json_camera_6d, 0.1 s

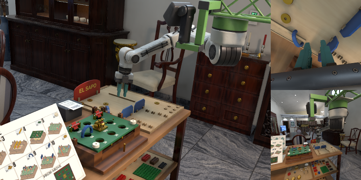R -76 23 1653, -15 95 28, 96 7 25, 24. Base. Camera 720, 8 -93 -35
{"arm": {"position": [-0.076, 0.023, 1.653], "rotation": [-0.220, -0.309, 0.925, 0.965, 0.072, 0.254], "gripper": 0.024}, "base": [0.000, 0.000, 0.000]}

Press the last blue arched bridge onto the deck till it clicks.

{"arm": {"position": [-0.113, 0.038, 1.643], "rotation": [-0.363, -0.300, 0.882, 0.920, 0.035, 0.391], "gripper": 0.024}, "base": [0.000, 0.000, 0.000]}
